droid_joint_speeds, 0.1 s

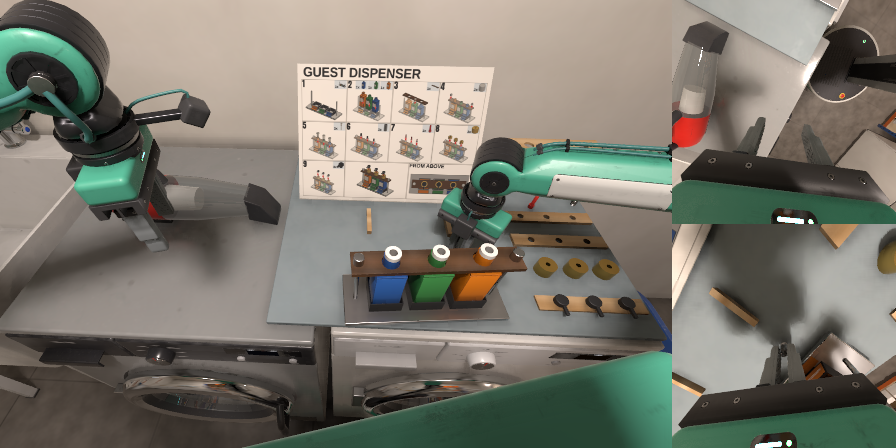R joints 89 70 -103 123 82 -78 -72, 458 -338 46, -1 0 -100, -80 -59 0, 10. L joints 103 45 -84 124 -74 97 -8, 443 158 251, 0 0 -100, -100 -3 0, 54. Torso joints 631. Base. Camera 131 -16 568, 64 -13 -76, -20 -98 0

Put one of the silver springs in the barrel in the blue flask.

[0.29, 0.07, 0.28, 0.09, 0.38, -0.41, -0.03, 1.00, 0.00, 0.00, 0.00, 0.00, 0.00, 0.00, 0.00, 0.51, -0.001, 0.000, 0.000, 0.00]
